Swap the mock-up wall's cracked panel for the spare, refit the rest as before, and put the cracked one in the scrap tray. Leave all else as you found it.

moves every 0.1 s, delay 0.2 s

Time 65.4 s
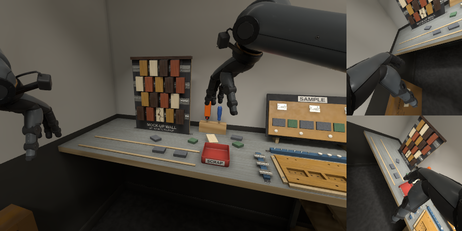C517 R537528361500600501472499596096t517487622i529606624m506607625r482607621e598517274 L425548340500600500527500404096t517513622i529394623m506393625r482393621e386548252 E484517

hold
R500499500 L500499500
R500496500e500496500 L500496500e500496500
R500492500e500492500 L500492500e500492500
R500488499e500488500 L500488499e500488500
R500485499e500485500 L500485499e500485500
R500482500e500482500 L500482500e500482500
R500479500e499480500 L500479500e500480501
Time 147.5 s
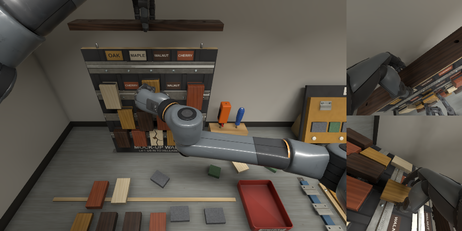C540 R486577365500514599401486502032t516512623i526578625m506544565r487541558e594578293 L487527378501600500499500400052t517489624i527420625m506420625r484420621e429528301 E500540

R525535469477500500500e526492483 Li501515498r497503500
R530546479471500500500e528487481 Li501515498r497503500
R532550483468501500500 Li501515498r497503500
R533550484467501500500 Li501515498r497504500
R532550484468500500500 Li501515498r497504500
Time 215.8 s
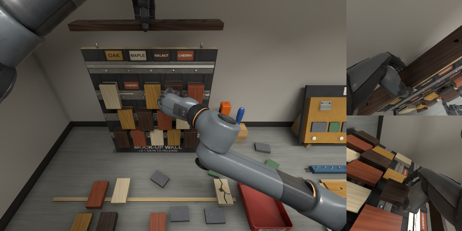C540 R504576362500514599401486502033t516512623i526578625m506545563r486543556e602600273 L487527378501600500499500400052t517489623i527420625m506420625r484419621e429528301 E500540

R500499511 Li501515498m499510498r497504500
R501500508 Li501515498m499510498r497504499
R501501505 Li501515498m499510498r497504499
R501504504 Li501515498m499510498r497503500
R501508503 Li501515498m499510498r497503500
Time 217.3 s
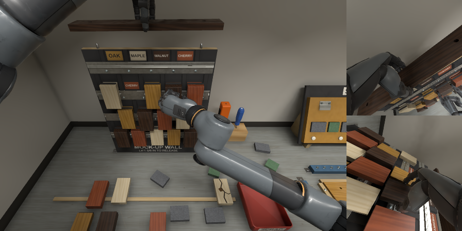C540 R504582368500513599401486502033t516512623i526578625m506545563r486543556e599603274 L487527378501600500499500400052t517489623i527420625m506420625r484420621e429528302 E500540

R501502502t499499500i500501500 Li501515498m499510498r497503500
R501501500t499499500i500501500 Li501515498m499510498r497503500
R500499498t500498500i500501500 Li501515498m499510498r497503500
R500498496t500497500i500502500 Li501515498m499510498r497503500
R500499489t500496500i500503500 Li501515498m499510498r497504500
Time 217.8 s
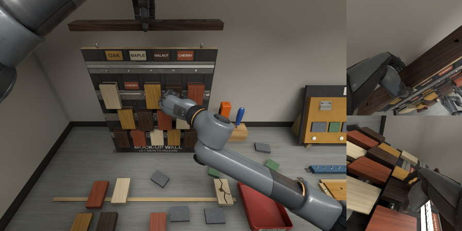C540 R505583368500514599401486502036t515510624i527580625m506545563r486543556e599603273 L487527378501600500499500400052t517489623i527420625m506420625r484419621e429528301 E500540

R501500480i500502500 Li501515498m499510498r497504500
R498502472498500500500t500499500i500502500m500499502r500499502 Li501515498m499510498r497504500
R492505466495500500500t501502500m500500506r500499505 Li501515498m499510498r497504499
R481514467489500500500m500500506r500498506 Li501515498m499510498r497504499
R468525474481500500500m500500506r500498506 Li501515498m499510498r497503499
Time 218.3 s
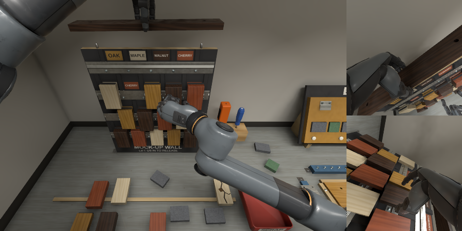C540 R504583359500516599401486502041t515507624i527583625m506544565r487542558e600604270 L487527378501600500499500400052t517489623i527420625m506420625r484420621e429528301 E500540

R458531480476500500500t501501500m500500505r500499505 Li501515498m499510498r497503500
R455534483473500500500m500499504 Li501515498m499510498r497503500
R455534484473500500500m500500503r500500502 Li501515498m499510498r497503500
R456534483473500500500r500500501 Li501515498m499510498r497503500
R456534483473499500500m500500501 Li501515498m499510498r497503500
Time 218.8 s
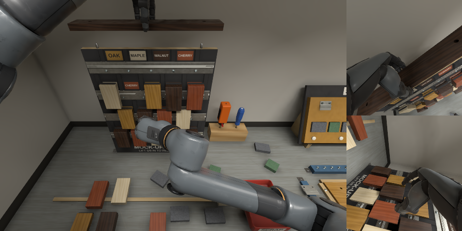C540 R484600346500553585401488508038t517509624i527584625m506544574r487540566e589606277 L487527378501600500499500400052t517489623i527420625m506420625r484419621e429528301 E500540

R456534484473499500500 Li501515498m499510498r497503500
R456535484473500501500 Li501515498m499510498r497503500
R456535485473500501500e463494511 Li501515498m499510498r497503500
R455536485473499500500e469479521 Li501515498m499510498r497503500
R456536485473500500500e467479518 Li501515498m499510498r497503500
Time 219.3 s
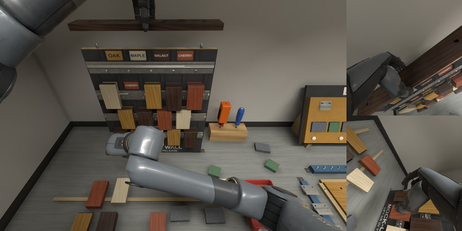C540 R460621336500588548401493513038t517509624i527584625m506544575r487540566e566607285 L487527378500600500499500400052t517489623i527420625m506420625r484419621e429528301 E500540

R458536487474501501500 Li501515498m499510498r497503500
R456537486474500501500 Li501515498m499510498r497503500
R461537487477499501500e459484501 Li501515498m499510498r497504500
R471539490482500501500e469478505 Li501515498m499510498r497504500
R484535497490501501500e479483504 Li501515498m499510498r497504500
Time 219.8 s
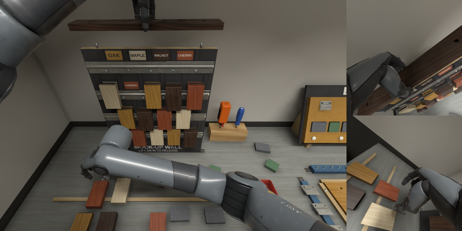C540 R436642326501600499401501514038t517509624i527584625m506544575r487540566e544600290 L487527378500600500499500400052t517489623i527420625m506420625r484419621e429528301 E500540

R494529500496501502500e488491501 Li501515498m499510498r497504499
R500519501e497496501 Li501515498m499510498r497504499
R501508501e500499500 Li501515498m499510498r497503500
R501501500501500500500e500501500 Li501515498m499510498r497503500
R500499500 Li501515498m499510498r497503500
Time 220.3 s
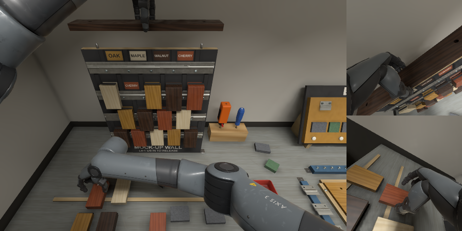C540 R429657324499599485401502515038t517509624i527584625m506544575r487540566e533592292 L487527378501600500499500400052t517489623i527420625m506420625r484420621e429528301 E500540

Rt500498500i500502500 Li501515498m499510498r497503500
R500505500 Li501515498m499510498r497503500
R500512499502499500500t500498500e497497501 Li501515498m499510498r497503500
R500516499e496494503 Li501515498m499510498r497504500
R500515500e494493502 Li501515498m499510498r497504500
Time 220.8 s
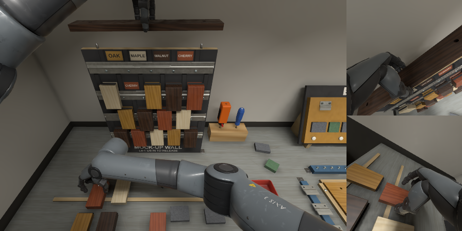C540 R429659324499599486401502515040t517508624i527585625m506544575r487540566e533593291 L487527378501600500499500400052t517489623i527420625m506420625r484419621e429528301 E500540

R500511499e495496500 Li501515498m499510498r497504499
Re498498500 Li501515498m499510498r497504499
Li501515498m499510498r497503500
Li501515498m499510498r497503500
Ri500501500 Li501515498m499510498r497503500
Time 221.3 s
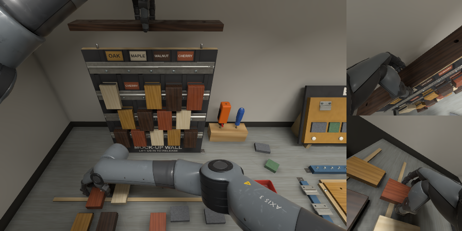C540 R429664324500599487401501514041t517507624i527586625m506544575r487540566e531590292 L487527378501600500499500400052t517489623i527420625m506420625r484420621e429528301 E500540

R500500500t500504500i500497500 Li501515498m499510498r497503500
Li501515498m499510498r497503500
Li501515498m499510498r497503500
Rt500498500i500497500 Li501515498m499510498r497504500
Ri500497500 Li501515498m499510498r497504500
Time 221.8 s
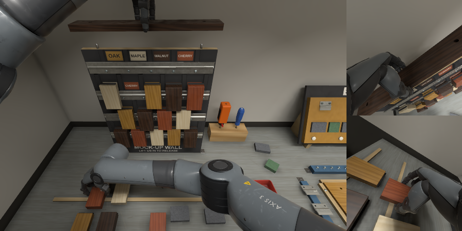C540 R429665324500599487401501514037t517510624i527583625m506544575r487540566e531590292 L487527378501600500499500400052t517489623i527420625m506420625r484419621e429528301 E500540

Ri500496500 Li501515498m499510498r497504499
Ri499495500 Li501515498m499510498r497504499
Li501515498m499510498r497503500
Ri499494499 Li501515498m499510498r497503500
Rt501504500 Li501515498m499510498r497503500
Rt501513500i499489498m500500497r500500498 Li501515498m499510498r497503500
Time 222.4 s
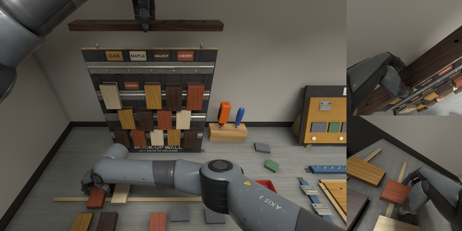C540 R429664324500599487401501514037t517507624i526577626m506544575r487540566e531590292 L487527378501600500499500400052t517489623i527420625m506420625r484419621e429528301 E500540

Rt501521498i499483496r500500497 Li501515498m499510498r497503500
R500493500t501521498i498481496m500500497r500500497 Li501515498m499510498r497503500
R500482500t502521497i498480495m500500497r500500497e507487511 Li501515498m499510498r497504500
R502472500502500500500t503521498m500500497r500500497e513484515 Li501515498m499510498r497504500
R505465502505500500500t504520498m500500497r500500497 Li501515498m499510498r497504499
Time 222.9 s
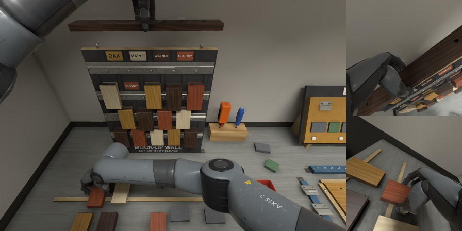C540 R429662324500599487401501514033t515510623i526576625m506544572r487540563e531590292 L487527378501600500499500400052t517489623i527420625m506420625r484419621e429528301 E500540

R511458505512500500500i498479495m500500497r500500497 Li501515498m499510498r497504499
R518453509520500500500 Li501515498m499510498r497503500
R523450511526500500500m500500497r500501498 Li501515498m499510498r497503500
R525450513529500500500 Li501515498m499510498r497503500
R525450513529500500500t504521498i498480495m500500497r500501498 Li501515498m499510498r497503500
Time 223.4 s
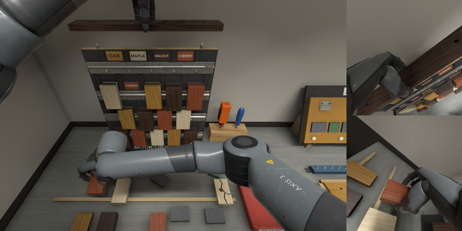C540 R435641328500599511401498514033t515510623i526575625m506544567r487540559e544580301 L487527378501600500499500400052t517489623i527420625m506420625r484419621e429528301 E500540

R525450514530500500500 Li501515498m499510498r497503500
R525451514530500499500 Li501515498m499510498r497503500
R525452515530500499500m500501499r500502499 Li501515498m499510498r497504500
R525453515531500500500 Li501515498m499510498r497504500
R525453516531500500500 Li501515498m499510498r497504499
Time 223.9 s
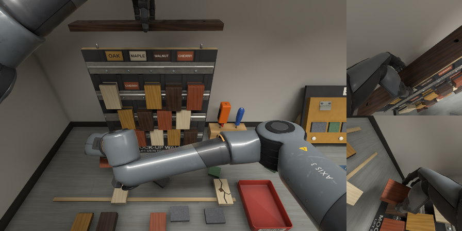C540 R449613338500578562401491511034t516510624i526575625m506544564r487541557e561572305 L487527378501600500499500400052t517489623i527420625m506420625r484419621e429528301 E500540

R526453516530501499500e521485500 Li501515498m499510498r497504499
R525453517530501499500e522484499 Li501515498m499510498r497503500
R522458523528500500500e521489497 Li501515498m499510498r497503500
R518466532523500500500e516491497 Li501515498m499510498r497503500
R513479534515500500500 Li501515498m499510498r497503500
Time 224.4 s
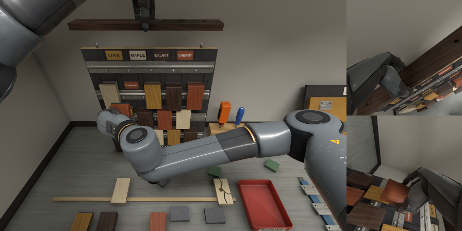C540 R463585348500532595401486505034t516510624i526575625m506545563r486543556e574565305 L487527378501600500499500400052t517489623i527420625m506420625r484419621e429528301 E500540

R506491530 Li501515498m499510498r497503500
R501498524502500499500 Li501515498m499510498r497503500
R499499519 Li501515498m499510498r497504500
R499499515 Li501515498m499510498r497504500
R500499513 Li501515498m499510498r497504499
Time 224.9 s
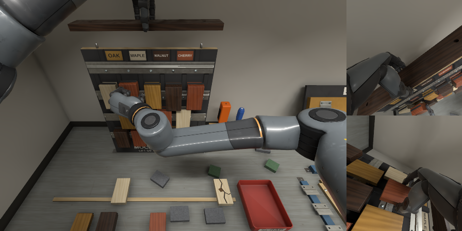C540 R467577364501514599401487502034t516510624i526575625m506545563r486543556e579563304 L487527378501600500499500400052t517489623i527420625m506420625r484419621e429528301 E500540

R501500510 Li501515498m499510498r497504499
R502500508 Li501515498m499510498r497503500
R502501506 Li501515498m499510498r497503500
R502503504 Li501515498m499510498r497503500
R501508504e499502500 Li501515498m499510498r497503500
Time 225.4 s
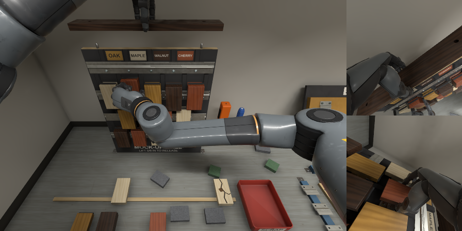C540 R467577370500514599401487502034t516510624i526575625m506545563r486543556e578563305 L487527378501600500499500400052t517489623i527420625m506420625r484419621e429528301 E500540

R501512504e498504500 Li501515498m499510498r497503500
R502514503e499508499 Li501515498m499510498r497503500
R502514503e499508499 Li501515498m499510498r497504500
R501509503e500506499 Li501515498m499510498r497504500
R501504503e499502500 Li501515498m499510498r497504499
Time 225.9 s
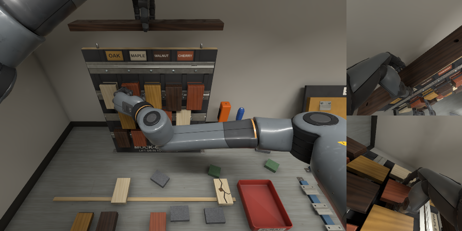C540 R467581370500514599401487502034t516510624i526575625m506545563r486543556e578566304 L487527378501600500499500400052t517489623i527420625m506420625r484419621e429528301 E500540

Li501515498m499510498r497504499
Li501515498m499510498r497503500
Rt504520498i498481496 Li501515498m499510498r497503500
Rt502509500i499491499 Li501515498m499510498r497503500
R501502503t501500500i500500501 Li501515498m499510498r497503500
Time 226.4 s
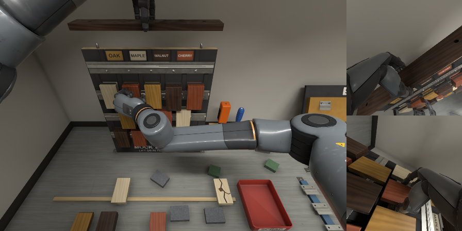C540 R467582370500514599401486502034t515510623i526575625m506545563r486543556e577567305 L487527378501600500499500400052t517489623i527420625m506420625r484419621e429528302 E500540

R501501502t500499500i500501500 Li501515498m499510498r497503500
R501500500t500498500i500501500 Li501515498m499510498r497503500
R501499498t500497500i500501499 Lt503473495i501515498m499510498r497504500
R501499497t500496500i500502500 Li501515498m499510498r497504500
R501499490t500495500i500502500 Li501515498m499510498r497504499
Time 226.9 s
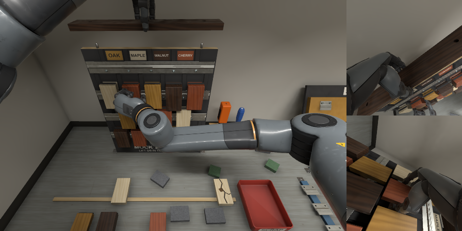C540 R468583370501514599401487502036t515509624i526578625m506545563r486543556e578566304 L487527378501600500499500400052t517489623i527420625m506420625r484419621e429528301 E500540

R502499480t500495500 Li501515498m499510498r497503499
R502501470498500501500t500495500 Li501515498m499510498r497503500
R503505462495501501500t501500500i500503500m500499503r500499503e506500498 Lt501473495i501515498m499510498r497503500
R506515458488501500500t501504500m500499507r500499505e507498498 Li501515498m499510498r497503500
R510527457479500500500t501505500m500499508r500499505 Li501515498m499510498r497503500
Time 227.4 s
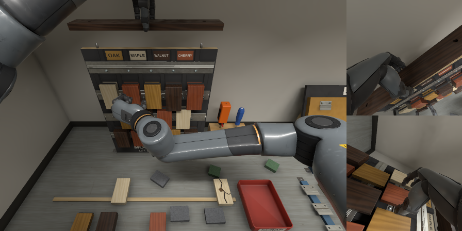C540 R468583360500516599401486503043t515503624i527581625m506545563r486543556e579567303 L487527378501600500499500400052t518489623i527420625m506420625r484420621e429528301 E500540

R514535459472500500500t501504500m500500507r500499505 Li501515498m499510498r497503500
R516538459470500500500m500500505r500499505 Li501515498m499510498r497503500
R516540460469500500500r500499504e515501493 Li501515498m499510498r497503500
R515540460469500500500r500499503 Li501515498m499510498r497503500
R515540460469500500500m500500501 Li501515498m499510498r497503500
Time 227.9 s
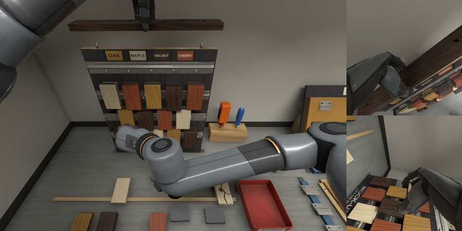C540 R474602337500557582401488509038t517508624i527583625m506544574r487541564e587569300 L487527378501600500499500400052t517489623i527420625m506420625r484420621e429528301 E500540

R515540461469500500500 Li501515498m499510498r497504499
R515541461468500500500 Li501515498m499510498r497504499
R515541462469500500500 Li501515498m499510498r497503500
R515542462469500500500 Li501515498m499510498r497503500
R515543462469500500500e510501493 Li501515498m499510498r497503500
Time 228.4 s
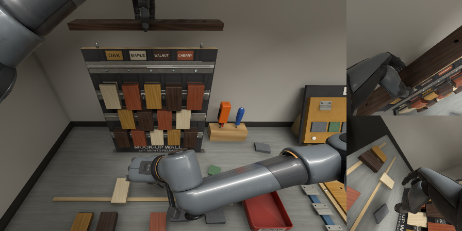C540 R483626314500593536401494514038t517509624i527583625m506544575r487540567e595571295 L487527378501600500499500400052t517489623i527420625m506420625r484420621e429528301 E500540

R513542468473500500500 Li501515498m499510498r497503500
R510542475479500500500 Li501515498m499510498r497503500
R507538484487499500500 Li501515498m499510498r497503500
R503531493494499500500 Li501515498m499510498r497503500
R501520498 Li501515498m499510498r497503500
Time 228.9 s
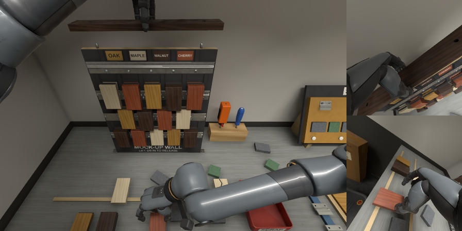C540 R489649295499599489401501515038t517509624i527583625m506544575r487540567e600575291 L487527378501600500499500400052t517489623i527420625m506420625r484420621e429528301 E500540

R500508499 Li501515498m499510498r497503500
Li501515498m499510498r497504499
Li501515498m499510498r497504499
Rt500499500i500502500 Li501515498m499510498r497503500
R500505500t500498500i500503500 Li501515498m499510498r497503500
